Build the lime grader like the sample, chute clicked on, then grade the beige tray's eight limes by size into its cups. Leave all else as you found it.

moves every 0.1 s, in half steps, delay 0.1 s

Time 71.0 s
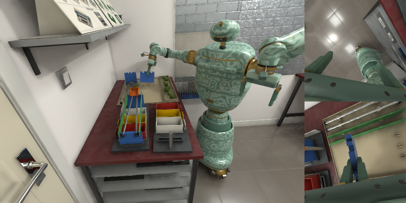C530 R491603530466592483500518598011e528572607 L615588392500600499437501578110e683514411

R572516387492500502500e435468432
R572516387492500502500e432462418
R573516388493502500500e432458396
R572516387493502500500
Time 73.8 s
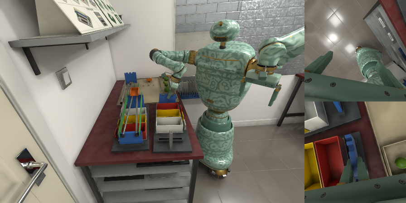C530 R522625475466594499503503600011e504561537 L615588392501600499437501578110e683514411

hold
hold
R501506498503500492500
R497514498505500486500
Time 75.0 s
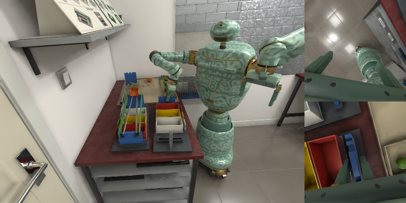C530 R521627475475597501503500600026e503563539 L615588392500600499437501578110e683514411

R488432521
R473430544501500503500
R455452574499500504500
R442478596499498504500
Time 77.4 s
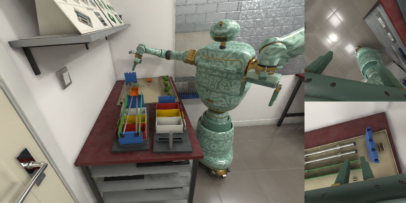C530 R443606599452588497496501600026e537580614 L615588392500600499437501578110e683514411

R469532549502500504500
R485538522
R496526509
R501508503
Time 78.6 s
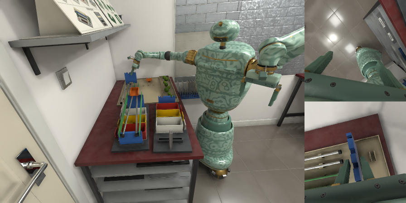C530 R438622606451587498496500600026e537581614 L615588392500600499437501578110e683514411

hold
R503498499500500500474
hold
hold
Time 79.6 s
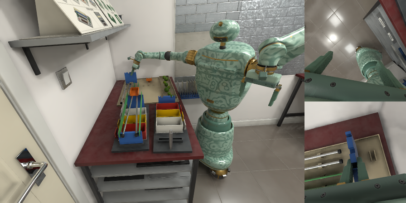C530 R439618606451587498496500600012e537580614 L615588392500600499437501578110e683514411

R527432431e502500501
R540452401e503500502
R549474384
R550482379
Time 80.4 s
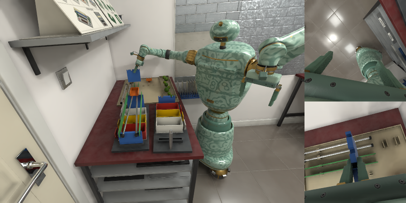C530 R455604567451587499497500600012e534577612 L615588392500600499437501578110e683514411

R504498491500500500500
hold
hold
hold
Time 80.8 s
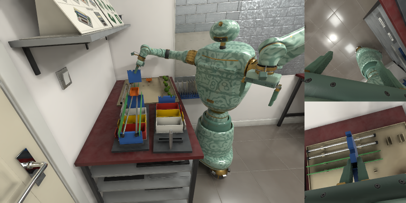C530 R455604564451587499497500600012e534576612 L615588392500600499437501578110e683514411

B503501500
B507503499
B511506499
B516508498
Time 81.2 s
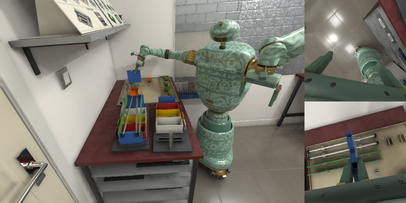C530 R454604562451587499497500600012e533576609 L614588390500600499437501578110e681514408

B520509498
B523511498
B525512497
B527513497
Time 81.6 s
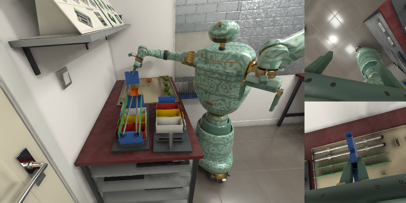C530 R449604552451587499498500600012e529576600 L607588378500600499438501579110e676514398

B529513497
B528513497
B527513497
B525512497
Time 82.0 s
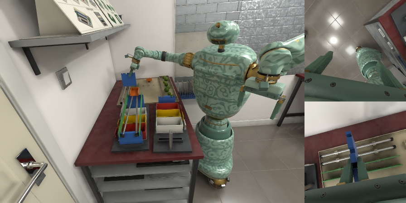C530 R443604541451587500499500600012e523576589 L600588366500600499439501579110e669514385

B523511497
R502498501 B520509498
B516507499
B511506499
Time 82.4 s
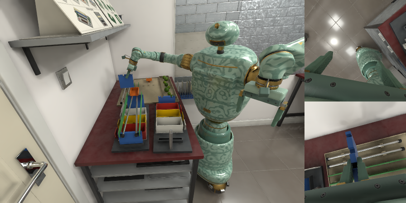C530 R440604535451587500499500600012e519576581 L595588359500600500439501579110e663514376

B506504499
hold
hold
hold
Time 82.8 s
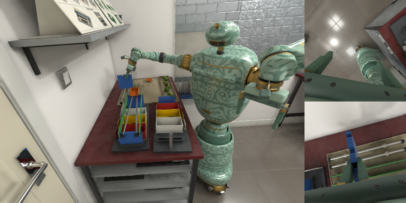C530 R440604534451587500499500600012e519576579 L595588357500600499439501580110e663514374

hold
hold
R502468501
R503436499
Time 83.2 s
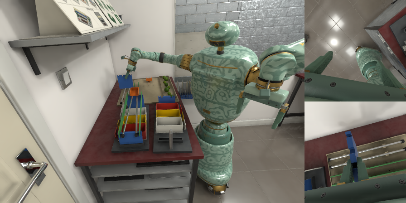C530 R439601534451587500499500600012e519576579 L594588357500600499439501580110e663514374

R507406490
R513386477499500502500
R530392452
R546414425496502502500
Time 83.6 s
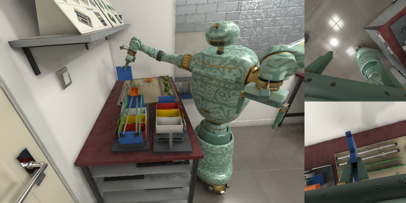C530 R443579528451587499499501600012e512570574 L595588357500600499439501580110e663514374

R559448402493502503500
R565476389492500504500
R567494386492500504500e473472465
R569504387493500503500e469468457
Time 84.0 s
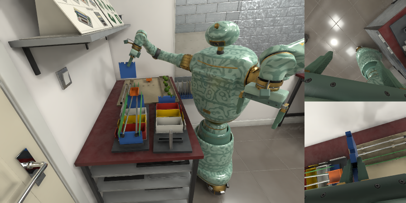C530 R458572502448585495500506600012e505563566 L595588357500600499439501580110e663514374

R569504387493500503500e465464448
R570506386492500502500
R568506384492502502500
R568506384493502503500e461460411
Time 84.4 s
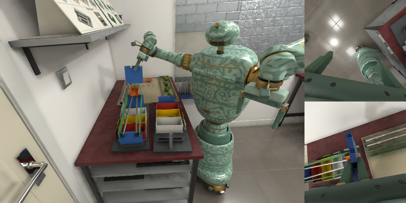C530 R471574480446584491501511599012e497555552 L595588357500600499439501580110e662514374

R571506384493500503500e469454399
R570504386492500502500e478452396
R569504387492500502500e485458391
R569506387492500504500e496458381
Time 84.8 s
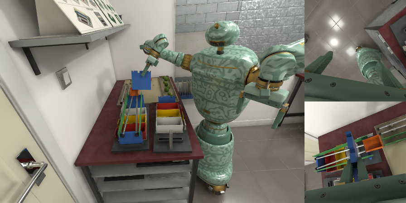C530 R486575455445582487502516599012e492545528 L595588357500600499439501580110e662513374

R567508386492500504500e506462381
R568504384491500503500
R570504386492500502500e528472376
R570506386492500502500e540476377
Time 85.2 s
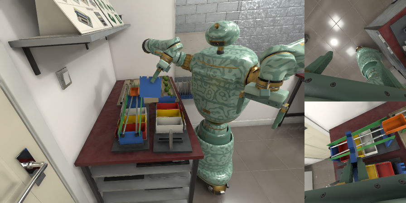C530 R503576427442580483502522598012e495537501 L595588357500600499439501580110e662514374

R568508384492500504500
R568514389492500504500
R563532396491500503500e552508398
R555554407492500502500e548520412
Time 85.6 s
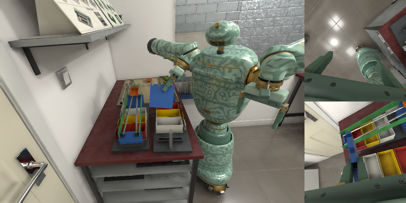C530 R515580406441578480502526596012e506536476 L595588357500600499439501580110e662514374

R541572431494500501500e533530433
R527584456496500502500e523536448
R514592476e510534468
R508594488e501540477
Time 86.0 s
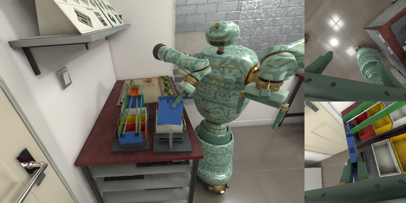C530 R522601394440577478502529596012e512543464 L595588357500600499439501580110e663514374

R505580496498498499500e497538483
R502562501e501522488
R499532502e501508496
hold
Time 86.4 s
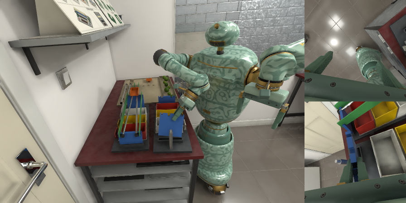C530 R522612394440577477501529596012e512549461 L595588357500600499439501580110e663514374

hold
hold
R502498501
hold
hold
R501498503
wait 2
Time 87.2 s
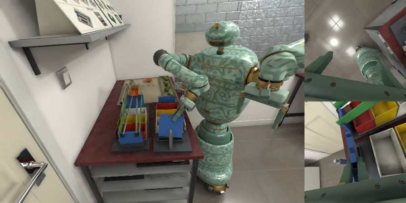C530 R522612394440577477501529596012e512549461 L595588357500600499439501580110e663514374

R502498501
hold
R502502501
R502510501
R501514503
R501510503
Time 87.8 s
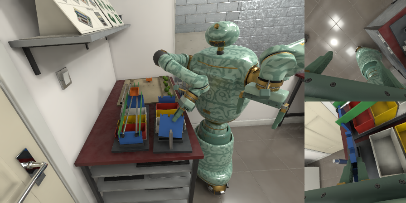C530 R522614395440577477501529596012e512550461 L595588357500600499439501580110e663514374

R501506503
R502504501502500501500
R501504496509502501500
R503502485522502500500
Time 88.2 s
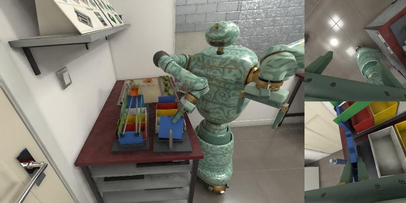C530 R522615395440577479501528596012e513551460 L595588357500600499439501580110e663514374

R507502478530502499500
R507502478527500499500
R502504482519500496500
R498508489514500490500
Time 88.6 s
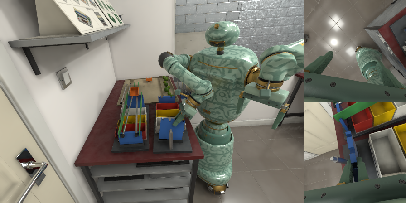C530 R523616390440580496503508600012e522551452 L595588357500600499439501580110e663514374

R499508494508500488500
R501504498
hold
hold
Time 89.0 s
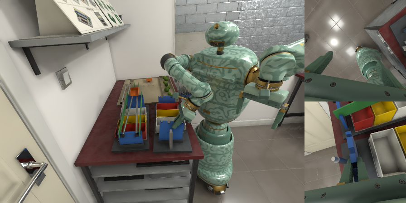C530 R522618389444583500503502600012e522553452 L594588357500600499439501580110e663514374

hold
R498506499502500494500
R494512498503500488500
R493512500501500488500
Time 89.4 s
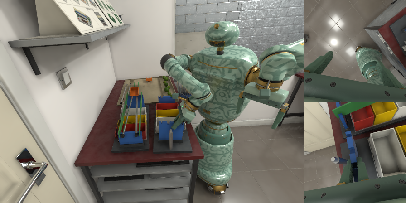C530 R521619388447585502503500600012e521554452 L595588357500600499439501580110e663514374

R494510501500500493514
hold
hold
R500498500500500500500
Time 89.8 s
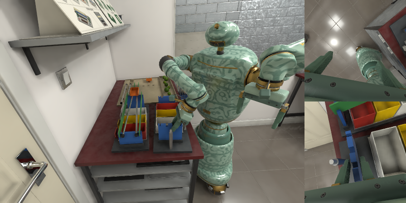C530 R520621388450587502503500600026e520556452 L595588357500600499439501580110e663514374

R500494500
R502470501
R499442504
R488418521502494497500
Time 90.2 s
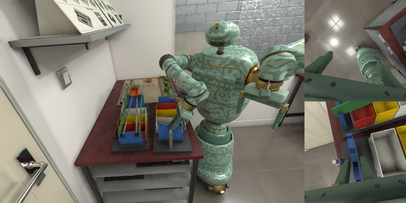C530 R520614388451587502503500600026e520552453 L595588357500600499439501580110e663514374

R475408544506488494494
R459430576510482492500
R443462599514474490500
R436482609517470490500
